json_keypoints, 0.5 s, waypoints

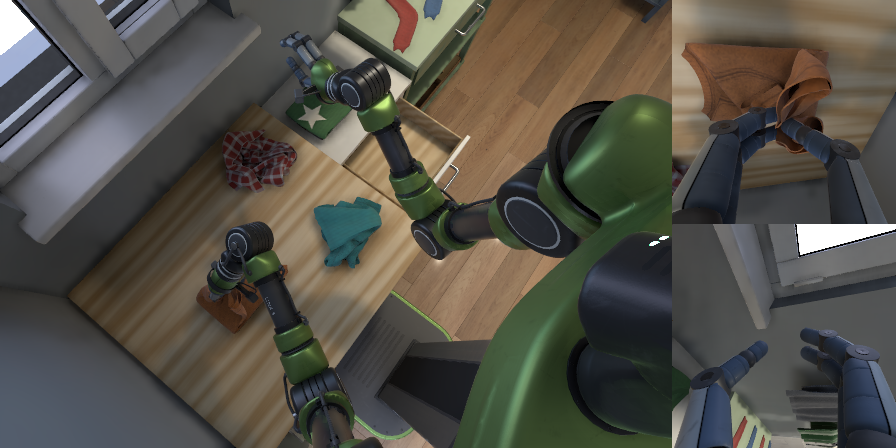R 646 -337 1154, 98 -17 -14, 12 -13 98, 35, tips 0 -27 146, 12 26 146, -12 26 147. L 483 137 882, 10 15 -98, 7 99 15, 0, tips 0 5 141, 12 -8 144, -12 -8 144. Base. Camera 210 106 1918, 15 -24 -96, -79 -61 3
{"right": {"points": [529.0, -316.6, 1171.3, 642.7, -333.0, 1127.0, 649.5, -340.0, 1181.6], "thumb": [0.0, -26.7, 145.6], "index": [11.5, 26.0, 146.2], "middle": [-11.5, 25.7, 146.7]}, "left": {"points": [471.3, 119.3, 1000.6, 483.9, 146.7, 884.0, 482.5, 127.0, 880.9], "thumb": [0.0, 5.4, 140.7], "index": [11.5, -7.8, 144.0], "middle": [-11.5, -7.7, 144.3]}, "base": [0.0, 0.0, 0.000]}

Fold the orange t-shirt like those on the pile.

{"right": {"points": [534.0, -316.1, 1159.9, 641.2, -347.0, 1107.6, 644.2, -371.3, 1157.8], "thumb": [0.0, -27.2, 145.7], "index": [11.5, 26.1, 146.4], "middle": [-11.5, 26.0, 146.6]}, "left": {"points": [470.5, 88.9, 990.7, 483.3, 116.7, 874.3, 481.9, 97.0, 871.1], "thumb": [0.0, -9.7, 132.5], "index": [11.5, 5.9, 137.6], "middle": [-11.5, 6.0, 137.9]}, "base": [-0.6, -0.1, 0.000]}
